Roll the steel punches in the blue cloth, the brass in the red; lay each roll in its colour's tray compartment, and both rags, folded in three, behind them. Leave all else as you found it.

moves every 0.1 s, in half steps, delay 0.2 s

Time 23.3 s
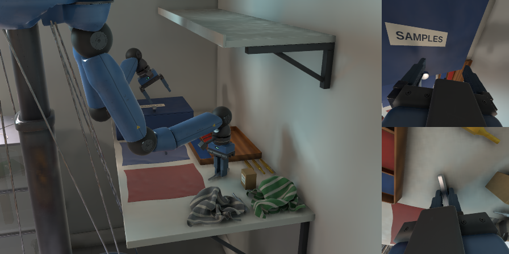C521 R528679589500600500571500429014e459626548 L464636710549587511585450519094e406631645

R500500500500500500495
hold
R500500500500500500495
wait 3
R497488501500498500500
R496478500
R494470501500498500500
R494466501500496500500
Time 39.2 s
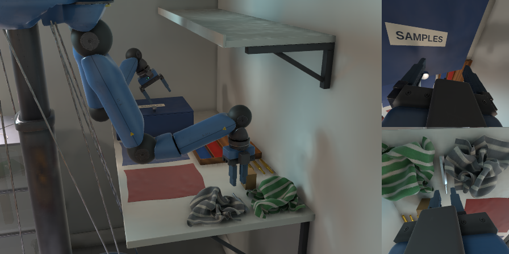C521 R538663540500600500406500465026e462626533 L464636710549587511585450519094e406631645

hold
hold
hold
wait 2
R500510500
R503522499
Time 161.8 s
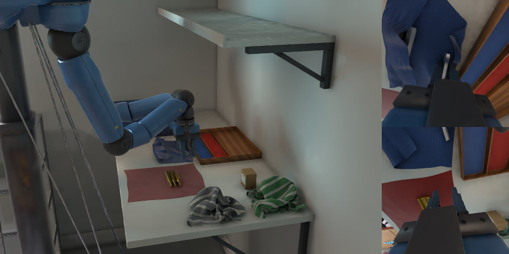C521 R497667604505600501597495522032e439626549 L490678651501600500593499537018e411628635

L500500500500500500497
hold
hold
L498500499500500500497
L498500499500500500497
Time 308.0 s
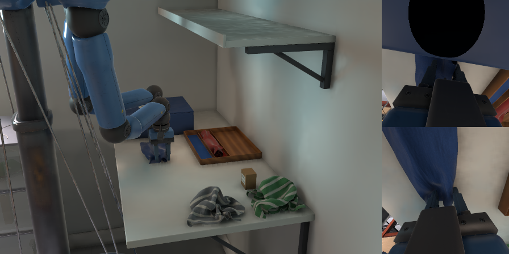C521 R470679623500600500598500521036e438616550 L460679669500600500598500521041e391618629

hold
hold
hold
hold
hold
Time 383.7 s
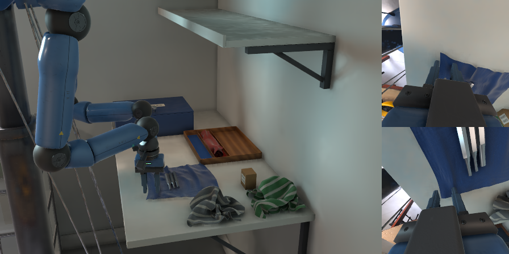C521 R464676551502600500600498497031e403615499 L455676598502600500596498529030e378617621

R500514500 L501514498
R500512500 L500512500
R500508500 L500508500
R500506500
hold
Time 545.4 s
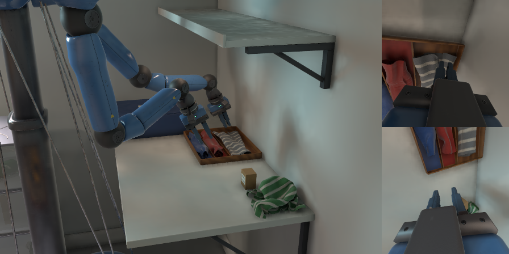C521 R514649603542590509588456519031e435617543 L545668690541591509589458519004e448597657

L514522504501500494500
L508524503
L504520500
L500516500
L500512500
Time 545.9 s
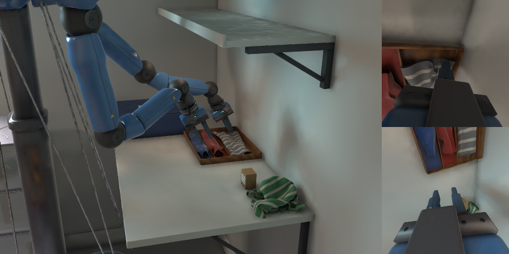C521 R514649603543590509588456519031e435617543 L548674691544589510587455519000e453592659

L500508500
hold
L498504499
L496504500
L490504496498500503500
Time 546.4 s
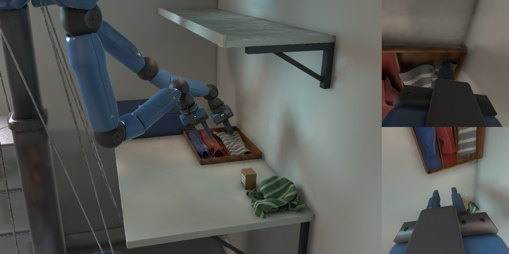C521 R514649603543590509588456519031e435617543 L548677691544589510587455519000e455590659

L484504495499500506500
L479504496499500509500
L479504496499500509500
L483504497497500508500
hold
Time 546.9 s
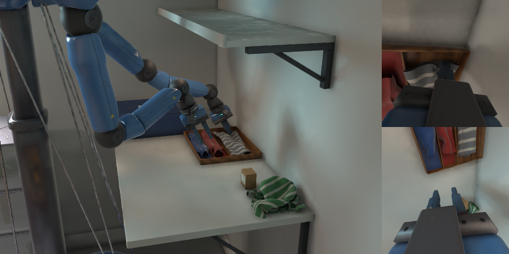C521 R514649602542590509588457519031e435617543 L545677690540591509589459519000e452593658

L494504499
hold
hold
L492504497500500504500
L486504496499500506500
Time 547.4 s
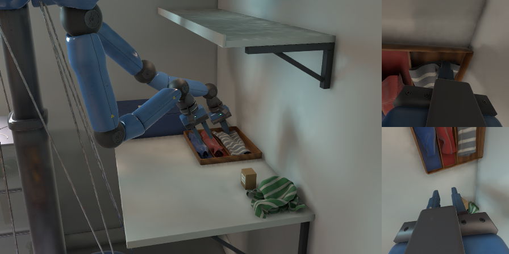C521 R514649603542590509588456519031e435617543 L544677690539592508590460520000e452593658

L482504496497500508500
L479504496497500508500
L477504495499500509500
L477504495498500511500
L478504493498500511500
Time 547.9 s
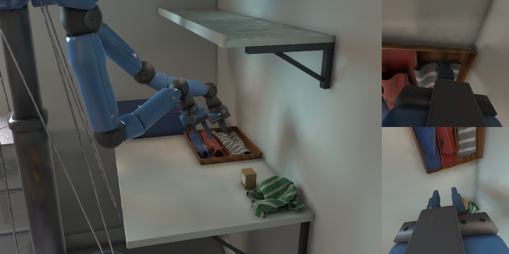C521 R514649603542590509588456519031e435617543 L541677689534594507592465520000e450595658

L480504494497500508500
L484504495499500506500
L488502497
L490500496
L495496497499500502500
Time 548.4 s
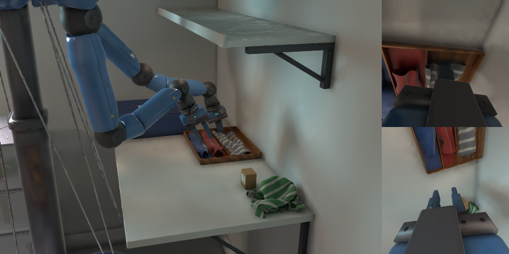C521 R514649603542590509588456519031e435617543 L537677688528596506594471520000e449596657

L501488498
L506478501
L509470501501500498500
L511466502502500497514
L509464501
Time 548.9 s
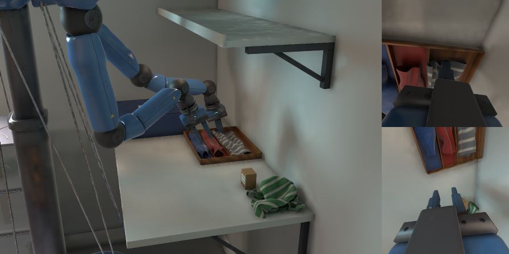C521 R514649603542590509588457519031e435617543 L537673688528596506594471520000e448597657

L509464501499500497528
L509468501
L506474501501500498500
L503482502
hold
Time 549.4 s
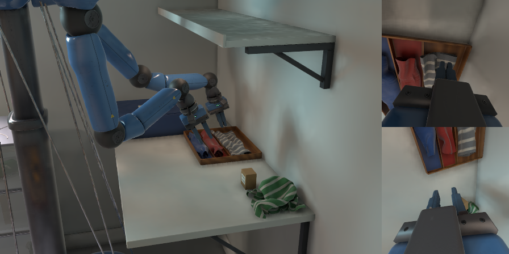C521 R514649603542590509588456519031e435617543 L540664688530595507593469520027e447598656

hold
hold
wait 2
L493506496499500506500
L485512493497500512497
L479518492495500516500
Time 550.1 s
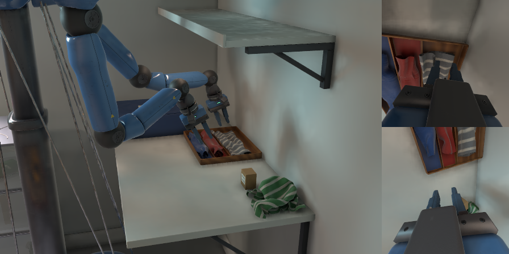C521 R514649603542590509588456519031e435617543 L539663688530595507593470520028e448597656

L476522492497500517500
L481522493498500515500
L485520493496500514500
L490520496498500511500
L497522498499500506500
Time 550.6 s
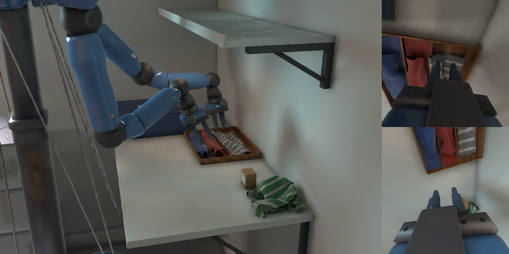C521 R514649603542590509588456519031e435617543 L534669686516599503596484521025e452594657

L498522499
L500520500499500502500
L497518498501500503500
L494514499
L494512499499500502500
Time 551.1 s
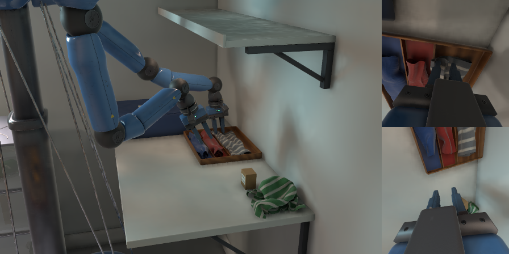C521 R514649603543590509588456519031e435617543 L534674685511599502597489521024e457589659

hold
hold
L497500501500500500494
hold
hold
hold
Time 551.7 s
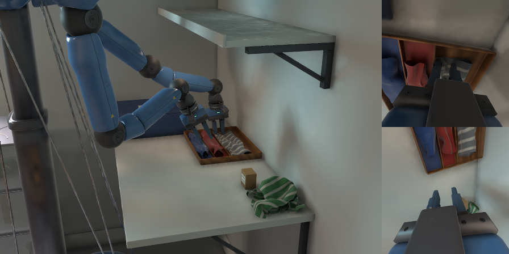C521 R514649603542590509588457519031e435617543 L534676685511599502597489521024e457588659

hold
L500500500
L500500500500500500494
hold
hold
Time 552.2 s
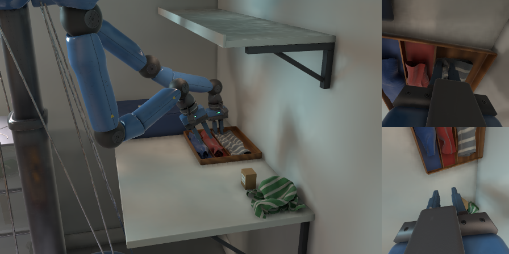C521 R514649603542590509588456519031e435617543 L533676685510599502597489521012e457588659

hold
L500498500500500500495
hold
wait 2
L500500500500500500495
hold
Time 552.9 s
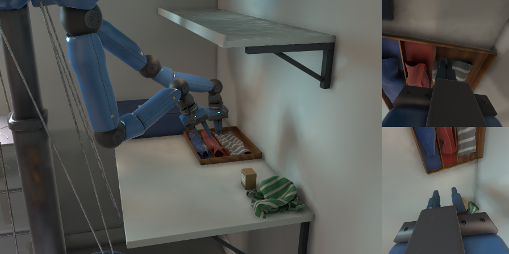C521 R514649603542590509588456519031e435617543 L533676685510599502597489521005e457588659

hold
L503500499
hold
hold
hold
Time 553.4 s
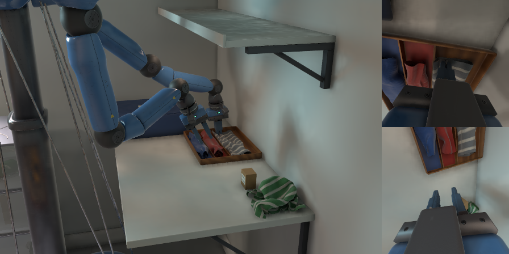C521 R514649603542590509588456519031e435617543 L534676685510599502597489521002e458587659

hold
L502492501501500498500
L503484502501500494500
L504480500501500491500
L504482500502500489500
L511486502503500488500
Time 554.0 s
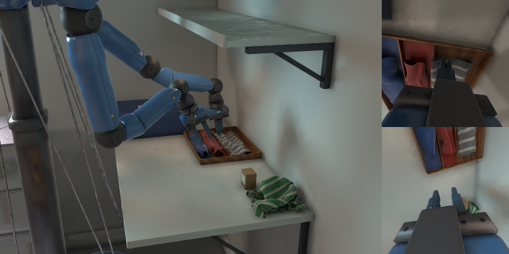C521 R514649603542590509588457519031e435617543 L535673686514599503597485521002e454591658

L514490504503500488500
L520492506504500486500
L525492506503500483500
L524496503503500483500
L524498503503500483500
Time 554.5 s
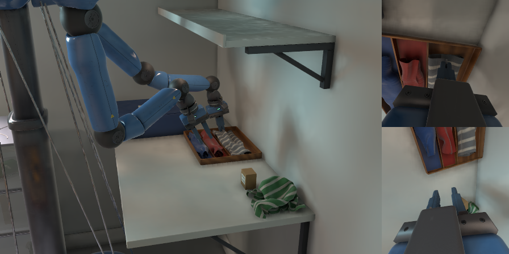C521 R514649603542590509588457519031e435617543 L538671687525597506595474520002e450595657

L523500505503500483500
L523504505503500483500
L523510505503500483500
L521512504502500485500
L517510503503500488500
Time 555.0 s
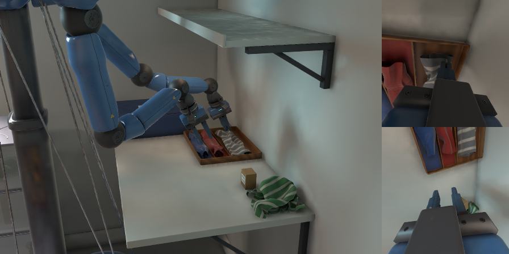C521 R514649603543590509588456519031e435617543 L546672688541591509589458519002e449596656

L512506503504500490500
L506502501501500494500
hold
hold
L498502499
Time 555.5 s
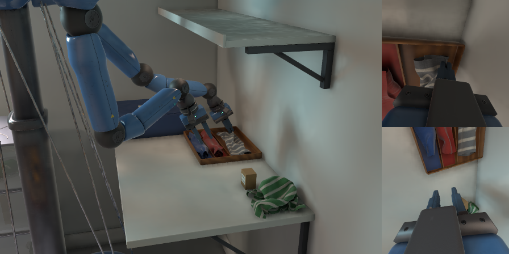C521 R514649603542590509588457519031e435617543 L548673689548587510585451518002e449596657

L497504498501500498500
L495504497
L495502497499500497510
L497500498499500497506
L497498501501500498512
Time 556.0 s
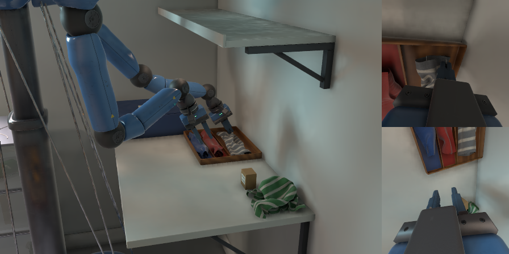C521 R514649603542590509588457519031e435617543 L548674688549587510585450518002e448598656

L497496501
L497496498500500500515
L497496498
L495494497
L494488499499500502500
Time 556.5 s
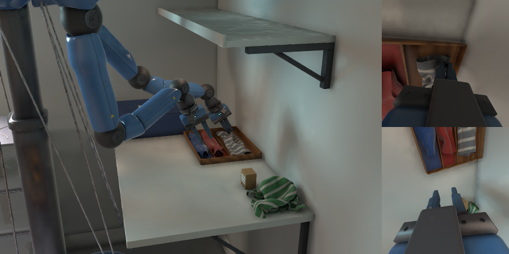C521 R514649603542590509588457519031e435617543 L547673688549586511585450518007e446599655

L494482499
L491476499501500503500
L488476497
L486472496499500502500
L484468495498500503500
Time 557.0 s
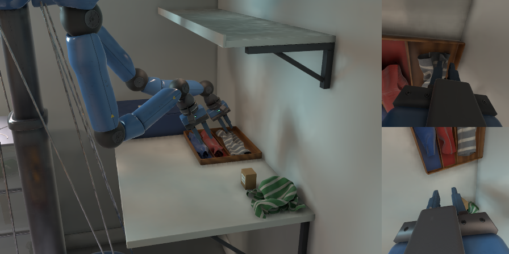C521 R514649603542590509588457519031e435617543 L544668687548587510585451518017e443602654

L481468493
L476468490501500503503
L467466482500500504500
L462460474498500503504
L456462465
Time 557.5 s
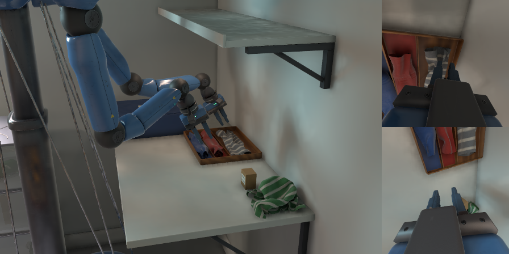C521 R514649603542590509588457519031e435617543 L538659685545589510587454519017e436606652

L450466459501500503500
L448472455
L444480453500500504504
L440488448
L435492442
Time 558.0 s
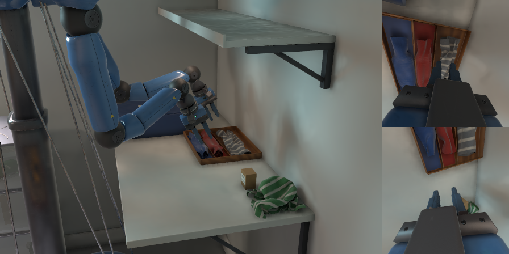C521 R514649603542590509588457519031e435617543 L523650672543590509588456519025e424613645

L429494439
L427496435499500502503
L431496438
L435496442
L445498452
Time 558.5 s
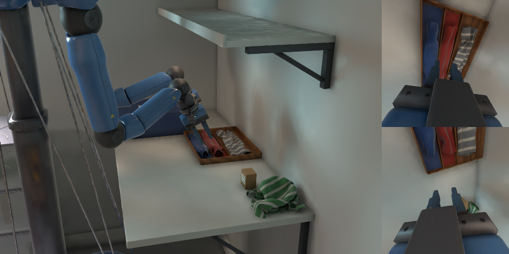C521 R514649603542590509588456519031e435617543 L505649657542590509588457519028e405617638

L460498463499500502500
L479498480
L494500494
hold
hold
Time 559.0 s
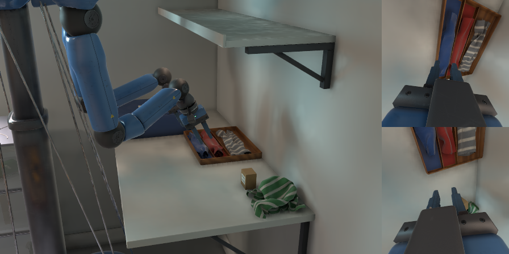C521 R514649603543590509588456519031e435617543 L496648649542591509588458519028e396618636

hold
L524502503499500502494
L550506507499500502486
L568508512501500503500
L577508513500500504487
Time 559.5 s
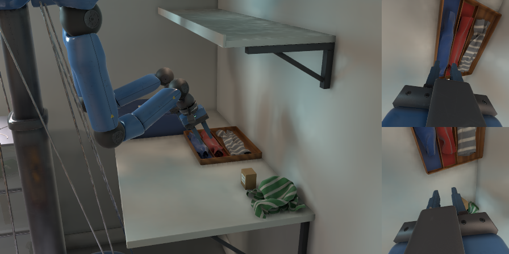C521 R514648602543590509588456519031e435617543 L501649649541591508589458519022e401618637

L583508514
L583508514501500503492
L581510513500500504500
L580512512
L578520511499500502500
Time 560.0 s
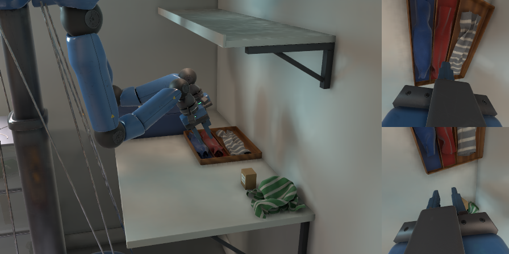C521 R514649603543590509588456519031e435617543 L526652654537593508591462520000e424613640

L576528510499500502500
L574538511499500502500
L572544510499500502500
L559546508499500502500
L543546506501500503500
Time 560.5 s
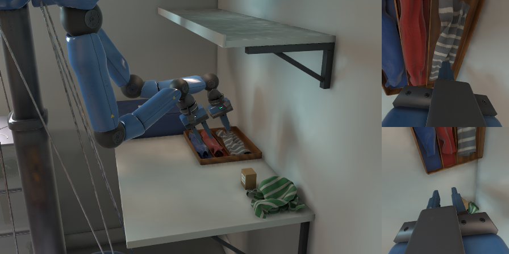C521 R514649603543590509588456519031e435617543 L545661656534594507591465520000e445602642

L527544503501500503500
L516538501499500502500
L507534500
L504528500
L500522500
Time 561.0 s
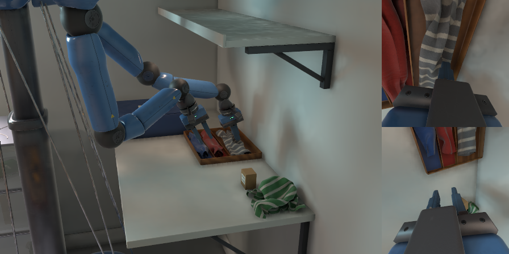C521 R514649603543590509588456519031e435617543 L553672657532594507592467520000e458590644

L500516500500500500500
L498514499
L500508500
L502504501
L506502501500500496500
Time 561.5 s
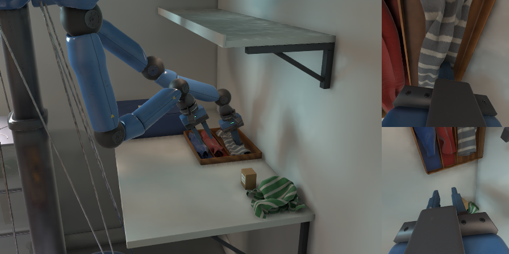C521 R514649603543590509588456519031e435617543 L553677657532594507592467520000e462586645

L511502502503500492500
L512502503504500490500
L514502504502500489500
L514500504502500489500
L511500502501500491500
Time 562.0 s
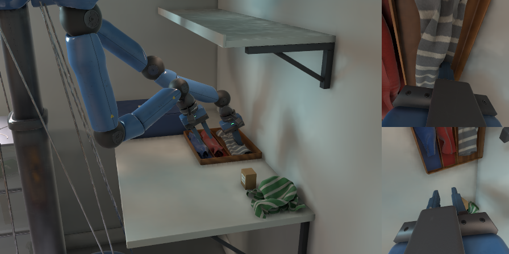C521 R514649603543590509588456519031e435617543 L555677658539592509590460519000e462587644

L507500500501500494500
L503492502
L500482504
L496472507
L493464507
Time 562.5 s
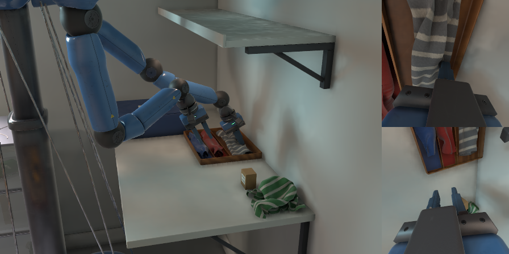C521 R514649603542590509588457519031e435617543 L557674659543590510588456519000e459590644

L481456507
L471450505499500502500
L466452502
L469458500499500502500
L482476498
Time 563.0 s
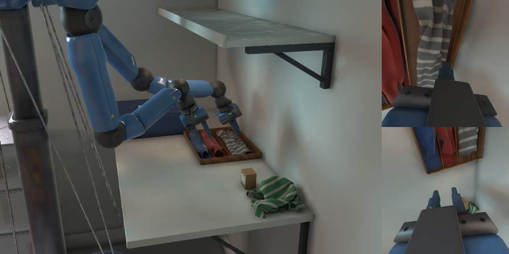C521 R514649603542590509588456519031e435617543 L550662660542590509588457519000e448600644

hold
L500500500
hold
R501500498500498500495 L498498499502500501510
R507500497496490500500 L490492494502502501507
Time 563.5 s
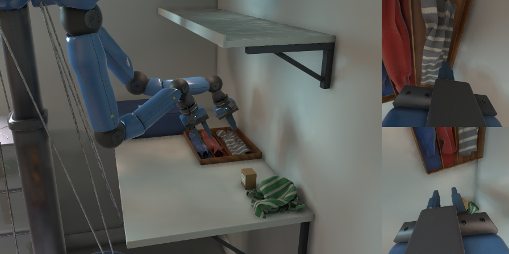C521 R514649603542590509588457519031e435617543 L549660660542591509588458519000e445602644

R513502494492482502492 L481484486502504501509
R519504493488476504500 L474480481502506501500
R522506490486472503497 L472478480503508502511
R525506490486470503500 L471482479502508504500
R525506490486470503497 L470484476502508504515
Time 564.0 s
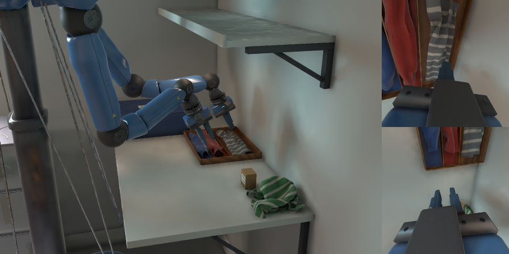C521 R519650601539592509583461541020e438617544 L543655656541591509590458514006e440605642

R526506488486468503500 L470492476503508502500
R526506488486468503497 L467498477503508502503
R525508490485468505500 L464498478502508504500
R525506490486466503497 L462500474501508506503
R526506488488466504500 L457500471503508507500
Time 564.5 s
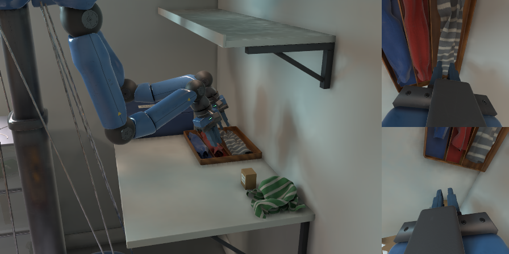C521 R526652598533594507569471566014e444615547 L535653650539592508592460506018e433609639

R527506491488468504500 L455500470503508507504
R525506490488468504500 L454500469501508506500
R525506490488468504496 L452500468500508507504
R524506489491470504500 L452500468502506508500
R521504492493472503495 L457500471501506506504
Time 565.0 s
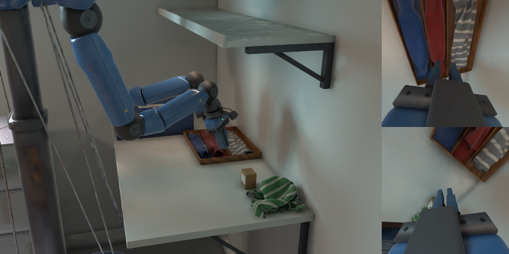C521 R533654595527596506546482587004e451613550 L522653642534594507594466499029e424613636

R517504492493478503500 L464500478501506506500
R513502494494484501500 L474500481500504504500
R507500497497490501500 L488500490501502503500
L495500497
R500500500
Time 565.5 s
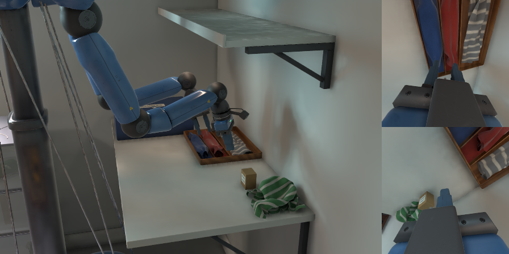C521 R537655593524597506528488595000e455611551 L514653636530595507595470494033e418615635

hold
B500499499
B501492493
B501480481
L502500497500500500500 B502466467
B502454456
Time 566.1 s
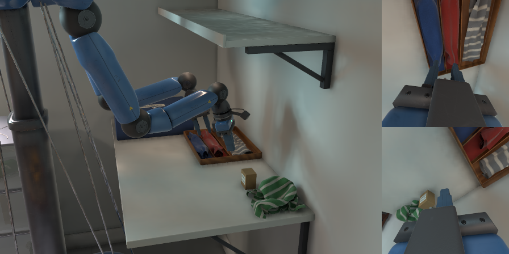C521 R538655587524597504531488594000e456611545 L516654630531595505595470492033e421615631

L504498486 B502447451
B502446449
B502450452
B501458459
B501470470
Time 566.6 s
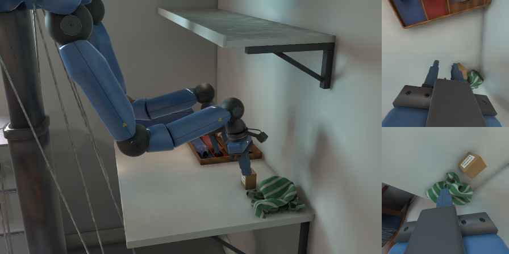C521 R546655527524597501549487586000e456611508 L533654573531595500592470473033e438615598

B501484483
hold
hold
hold
hold
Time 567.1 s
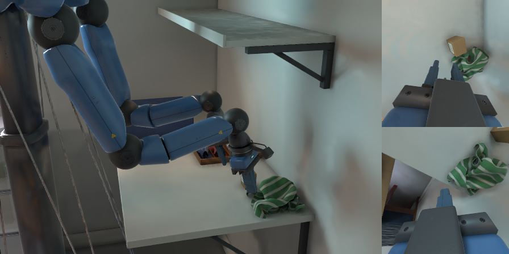C521 R545655516524597499553488584000e455611496 L534654563531595498590470469033e441615587

hold
hold
R507512493500492504500 B500500500
R514524492500486512500
R519532493498482518500
